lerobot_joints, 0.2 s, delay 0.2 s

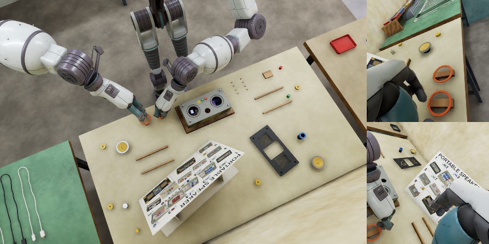R joints 41 92 -42 137 77 -47 16, 439 -316 272, -1 0 -100, 82 57 0, 119, tips 21 -14 152, 30 130 154, 6 130 155. L joints 37 21 -64 117 29 -72 13, 425 -165 43, 1 0 -100, -49 87 0, 20, tips 24 -30 133, 26 -87 135, 8 -55 93. Torso joints 568. Base. Camera 861 -262 1185, -29 12 -95, 41 91 -1
{"right_j1.pos": 41.2, "right_j2.pos": 92.4, "right_j3.pos": -42.4, "right_j4.pos": 137.3, "right_j5.pos": 76.6, "right_j6.pos": -47.1, "right_j7.pos": 15.5, "right_grip.pos": 100, "right_thumb_x.pos": 21.3, "right_thumb_y.pos": -13.5, "right_thumb_z.pos": 151.9, "right_index_x.pos": 29.9, "right_index_y.pos": 129.6, "right_index_z.pos": 153.6, "right_middle_x.pos": 5.8, "right_middle_y.pos": 130.3, "right_middle_z.pos": 154.5, "left_j1.pos": 37.0, "left_j2.pos": 20.9, "left_j3.pos": -64.3, "left_j4.pos": 117.5, "left_j5.pos": 29.4, "left_j6.pos": -72.5, "left_j7.pos": 13.3, "left_grip.pos": 17, "left_thumb_x.pos": 24.1, "left_thumb_y.pos": -30.2, "left_thumb_z.pos": 133.2, "left_index_x.pos": 25.7, "left_index_y.pos": -86.5, "left_index_z.pos": 135.2, "left_middle_x.pos": 8.4, "left_middle_y.pos": -54.7, "left_middle_z.pos": 92.9, "t1.pos": 567.8, "forward.pos": 0.0, "left.pos": 0.0, "turn_left.pos": 0.0}

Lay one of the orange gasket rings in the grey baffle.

{"right_j1.pos": 41.2, "right_j2.pos": 92.5, "right_j3.pos": -42.4, "right_j4.pos": 137.3, "right_j5.pos": 76.6, "right_j6.pos": -47.0, "right_j7.pos": 15.5, "right_grip.pos": 100, "right_thumb_x.pos": 21.3, "right_thumb_y.pos": -13.4, "right_thumb_z.pos": 152.0, "right_index_x.pos": 30.0, "right_index_y.pos": 129.5, "right_index_z.pos": 153.6, "right_middle_x.pos": 5.7, "right_middle_y.pos": 130.2, "right_middle_z.pos": 154.5, "left_j1.pos": 36.5, "left_j2.pos": 20.6, "left_j3.pos": -64.7, "left_j4.pos": 117.6, "left_j5.pos": 28.6, "left_j6.pos": -72.5, "left_j7.pos": 13.7, "left_grip.pos": 12, "left_thumb_x.pos": 24.0, "left_thumb_y.pos": -35.2, "left_thumb_z.pos": 133.2, "left_index_x.pos": 25.7, "left_index_y.pos": -81.5, "left_index_z.pos": 135.2, "left_middle_x.pos": 8.3, "left_middle_y.pos": -54.3, "left_middle_z.pos": 92.4, "t1.pos": 567.7, "forward.pos": 0.0, "left.pos": -0.1, "turn_left.pos": 0.0}
